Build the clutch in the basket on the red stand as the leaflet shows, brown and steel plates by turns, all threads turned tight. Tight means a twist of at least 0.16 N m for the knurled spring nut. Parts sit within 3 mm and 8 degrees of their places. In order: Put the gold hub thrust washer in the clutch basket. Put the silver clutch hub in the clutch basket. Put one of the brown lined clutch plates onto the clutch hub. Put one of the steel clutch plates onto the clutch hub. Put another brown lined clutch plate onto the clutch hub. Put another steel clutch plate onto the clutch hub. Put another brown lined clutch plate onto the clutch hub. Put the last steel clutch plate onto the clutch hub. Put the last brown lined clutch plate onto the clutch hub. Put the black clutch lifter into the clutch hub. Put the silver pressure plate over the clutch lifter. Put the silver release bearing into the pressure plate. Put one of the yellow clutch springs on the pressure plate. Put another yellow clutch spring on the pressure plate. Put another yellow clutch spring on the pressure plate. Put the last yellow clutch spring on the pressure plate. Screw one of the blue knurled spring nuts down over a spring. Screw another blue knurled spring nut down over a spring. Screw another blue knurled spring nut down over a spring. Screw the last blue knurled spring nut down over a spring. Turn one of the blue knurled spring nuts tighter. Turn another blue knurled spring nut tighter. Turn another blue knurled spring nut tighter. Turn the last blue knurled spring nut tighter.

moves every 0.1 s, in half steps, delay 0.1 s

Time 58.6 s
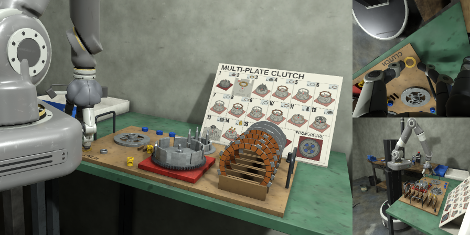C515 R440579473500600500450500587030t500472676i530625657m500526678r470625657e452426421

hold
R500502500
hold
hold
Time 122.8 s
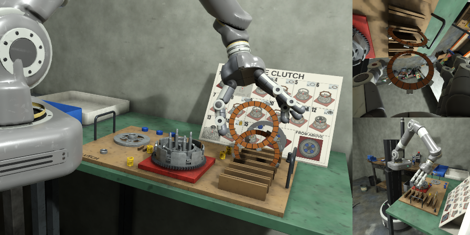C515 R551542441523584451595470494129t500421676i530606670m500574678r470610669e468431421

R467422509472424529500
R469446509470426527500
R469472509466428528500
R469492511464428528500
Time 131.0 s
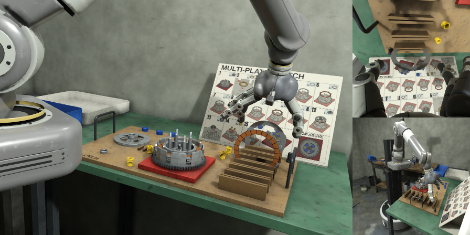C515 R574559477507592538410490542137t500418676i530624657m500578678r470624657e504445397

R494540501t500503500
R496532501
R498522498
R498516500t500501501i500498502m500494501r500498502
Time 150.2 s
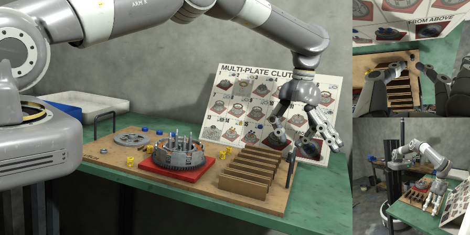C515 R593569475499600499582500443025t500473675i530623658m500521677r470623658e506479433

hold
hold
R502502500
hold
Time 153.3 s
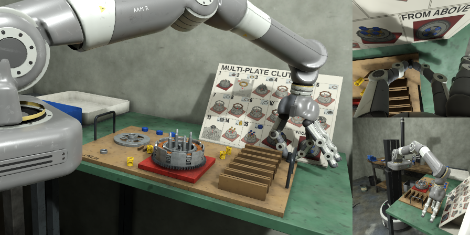C515 R593578475500600500582500443008t500482676i530619662m500513678r470618662e507482434

R500480500t500506498i500492506r500492506
R496458499i500492506r500492505
R489430498i500492505r500492505
R475410494500498500500i500492505r500492505
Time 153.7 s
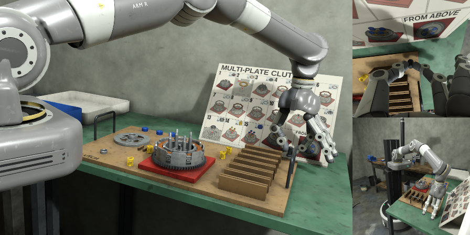C515 R593571475500600500582500443008t500482676i530611668m500513678r470610668e506479433

R453402487i500493504r500492505
R430414481498496502500i500492504r500492505e431400499
R413438475498494502500r500491504
R401462473498494502500i500494503
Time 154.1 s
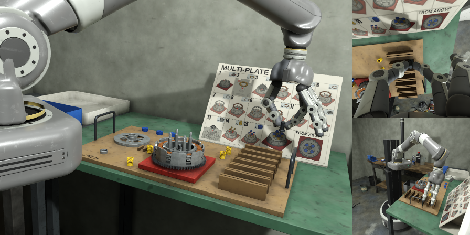C515 R581552472500600501583500445008t500482676i530602673m500513678r470601674e496460432

R394482472498494500500i500494503r500495502
R390494471498494500500
R390500471498494502500
R390500471498494502500
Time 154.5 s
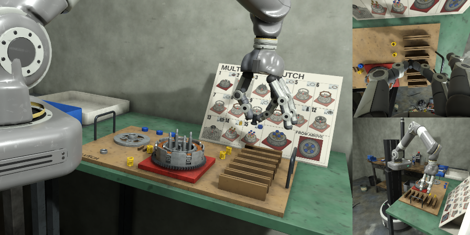C515 R555548465501600501586500449008t500482676i530595676m500513678r470595676e474437426

R390500469498492502500
R390500471498492502500
R390502471498494502500
R392502473498494500500
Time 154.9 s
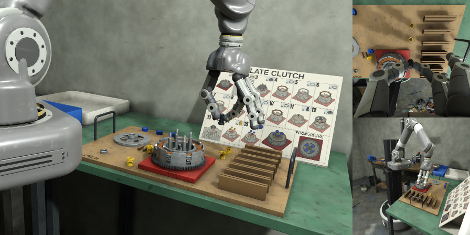C515 R534548459500600501589500454008t500482676i530595676m500513678r470595676e463428419

R399500474498494500500
R411506476498494502500
R436520482
R462532490498498502500
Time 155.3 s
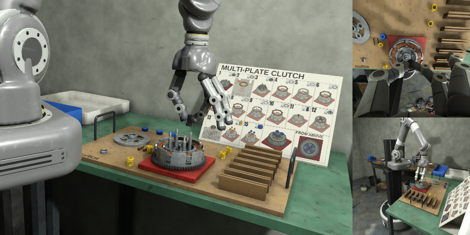C515 R513549454501600501591500458008t500482676i530595676m500513678r470595676e451419408

R483534497
R496526501
R500514498
hold
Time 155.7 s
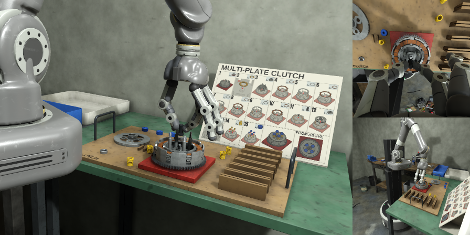C515 R510556453500600500591500458008t500482676i530595676m500513678r470594676e451420409

hold
hold
hold
R500502502
R500510502
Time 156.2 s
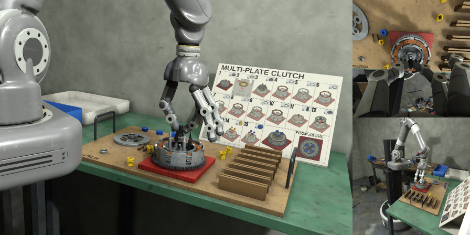C515 R510556453500600500591500458008t500482676i530595676m500513678r470595676e451420409

R500522500
R500532498
R502530500
R500524500
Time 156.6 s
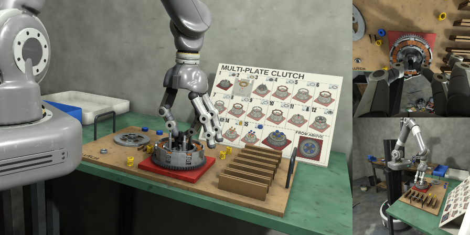C515 R510562453500600500591500458008t500482676i530595676m500513678r470595676e453422413

R500518500
R500514500
R500508500
hold
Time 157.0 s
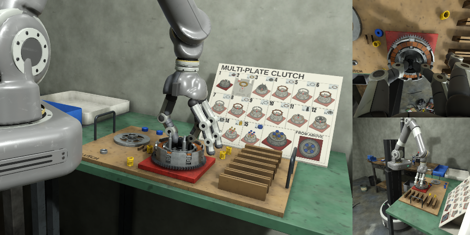C515 R510565453500600500591500458008t500482676i530595676m500513678r470595676e454423415

hold
Rt500504499m500493498
Rt500501499m500498499
R500498500t500499500m500501500
R500496500t500498500m500502500
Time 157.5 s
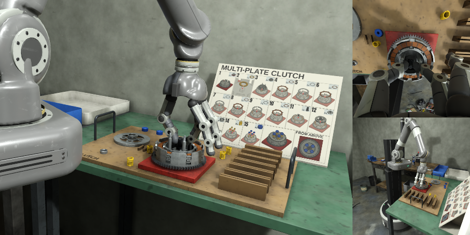C515 R510565453500600500591500458008t500482676i530595676m500513678r470595676e454423415

R500486500t500497500m500503500
R500472500t500495500m500504500
R498448502500498500500t500488500i500514492m500513500r500514493
R493430507500494500500i500519489m500514500r500517491
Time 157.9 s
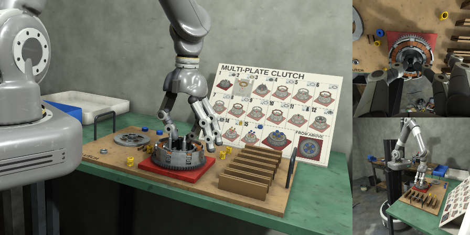C515 R510562453500600500591500458014t500479676i530595676m500516678r470595676e453422413

R479438524500484500500i500520488r500517490
R464460542500472500500i500517488r500516489
R448482565498456500500i500512491r500514490
R436496579498444500500i500508493r500511492
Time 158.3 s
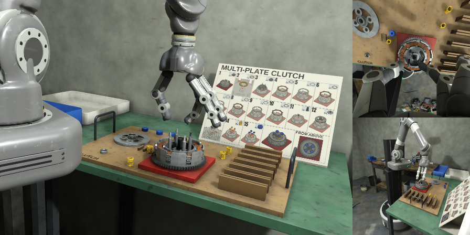C515 R505549458500600501595500469038t500469676i530616664m500529678r470613666e448418406

R429506586500440500500i500504496
R425512589500438502500i500502498r500502498
R425532589500438502500
R429556586500440500500r500502498
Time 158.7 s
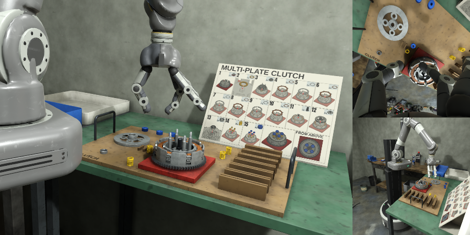C515 R488551479500600499598500520039t500468676i530624657m500530678r470623659e446422415

R434574579500444500500r500503497
R442578570502452502500
R457562549502466502500e496536553
R476538530502480500500r500504496
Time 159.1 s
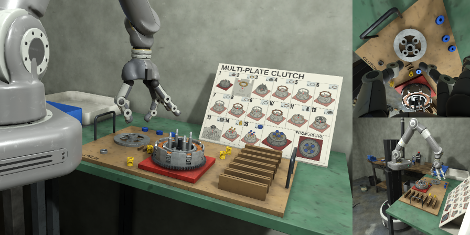C515 R474566495500600499583501556039t500468676i530625657m500530678r470622659e445431430

R490516514504490499500
R498504502
hold
hold
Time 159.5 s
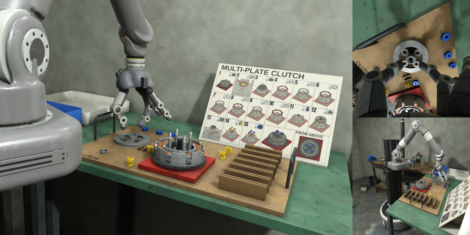C515 R472570498500600500578500562039t500468676i530625657m500530678r470622659e445432432

hold
R502510500
R502522498498502502500
R502532498
